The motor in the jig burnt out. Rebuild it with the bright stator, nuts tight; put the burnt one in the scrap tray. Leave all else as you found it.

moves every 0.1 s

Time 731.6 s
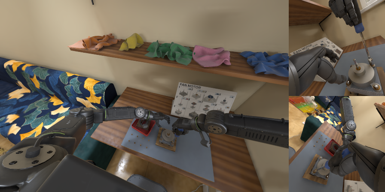C545 R544628307503600501414502551019t512522605i519556605m505552605r491536547l481535543e616551255 L531652330548586482414543474049t513492604i520430606m505430605r492466555l482467550e425600309

hold
hold
R500502499500503500500
R501502499500506499500
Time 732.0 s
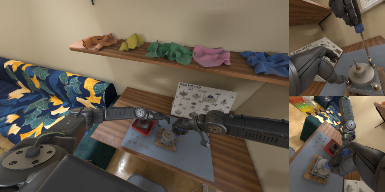C545 R544628307503600501415502553019t512522605i519556605m505552605r491536547l481535543e616551255 L531652330548586482414543474049t513492604i520430606m505430605r492466555l482467550e425600309

R501502499500509499500
R501502499500509500500
R500502499500507500500
hold
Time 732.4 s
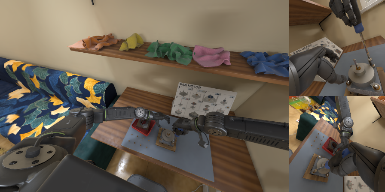C545 R544628307503600501420502560019t513522605i519556605m505552605r491536547l481535543e617553254 L531652330548586482413543474049t513492604i520430606m505430605r492466555l482467550e425600309

hold
hold
Rt501522493i498483495
hold
R501502498500504500500
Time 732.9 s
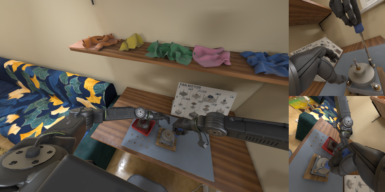C545 R544628307503600501420502560019t512522605i520556606m505552605r491536547l481535543e617553254 L531652330548586482414543474049t513492604i520430606m505430605r492466555l482467550e425600309

R501502499500511500500
R501502499500518500500
R501502499500523499500
R501502500501521500500
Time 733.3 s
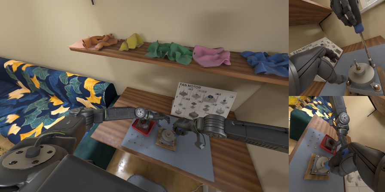C545 R544628307503600500431502572019t512522605i520556606m505552605r491536547l481535543e618556252 L531652330548586482413543474049t513492604i520430606m505430605r492466555l482467550e425600309

R500502500501514500500
hold
Rt503523492
R500502499
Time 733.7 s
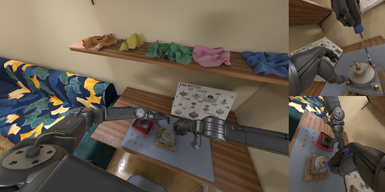C545 R544628307503600500440501580019t512522605i520556606m505552605r491536547l481535543e618559252 L531652330548586482413543474049t513492604i520430606m505430605r492466555l482467550e425600309

hold
R500502499500501499500
R501502498500508500500
R501502498500515500500
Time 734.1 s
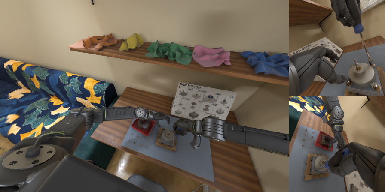C545 R544628307503600500443502582019t512522605i520556606m505552605r491536547l481535543e618560252 L532652330548586482413543474049t513492604i520430606m505430605r492466555l482467550e425600309

R501502498500521500500e498511502
R501502499501523500500
R500501500501517500500
hold
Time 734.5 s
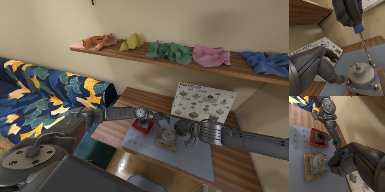C545 R545628307503600500461501592019t512522605i520556606m505552605r491536547l481535543e617563252 L531652330548586482413543474049t513492604i520430606m505430605r492466555l482467550e425600309

hold
hold
hold
R501502498500508500500
R501502498500516500500
